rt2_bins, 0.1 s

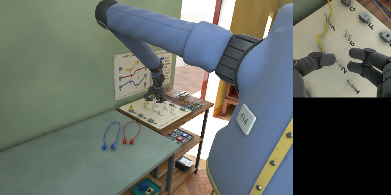R 202 -1026 91, -2 -56 -83, -100 6 -1, 23, tips 0 -24 158, 15 22 160, -15 22 160. Base. Camera 399 287 684, -10 -91 -40, -100 9 5

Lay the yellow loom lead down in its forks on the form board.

0 129 125 128 126 128 126 217 128 128 128 128 128 128 128 128 128 128 128 128
